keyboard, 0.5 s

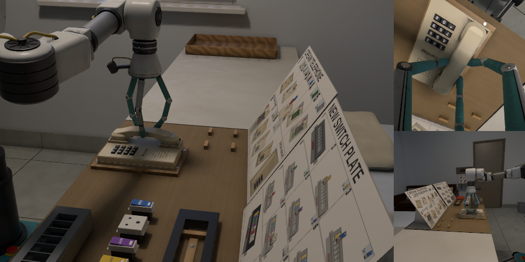R -124 449 1048, -1 100 -3, 16 3 99, 39, tips 0 -29 200, 21 12 199, -20 12 199. Camera 1295, 1 40 92, 100 -2 0

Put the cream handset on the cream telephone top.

> f1 z6 thumb 0 -17 3 index 6 11 2 middle -6 11 2
